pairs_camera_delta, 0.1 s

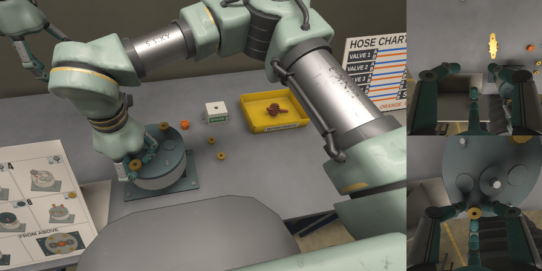R -157 66 456, 0 61 79, 89 37 -28, 34, tips 0 -25 146, 22 12 146, -22 13 146. L -372 -166 484, 0 61 79, 76 -52 40, 59, tips 0 37 147, 33 -19 147, -32 -19 147. Camera 571, 0 -61 -79

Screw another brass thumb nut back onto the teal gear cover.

R: position x=+1 y=+0 z=+0 rotation rx=+0.0 ry=-22.0 rz=-28.5 grip=-1 thumb thumb_x=+0 thumb_y=+0 thumb_z=+0 index index_x=+0 index_y=-1 index_z=+0 middle middle_x=+0 middle_y=+0 middle_z=+0 | L: position x=+0 y=+0 z=+0 rotation rx=+0.0 ry=-0.1 rz=+0.0 grip=-1 index index_x=+0 index_y=+0 index_z=+0 middle middle_x=+0 middle_y=+0 middle_z=+0
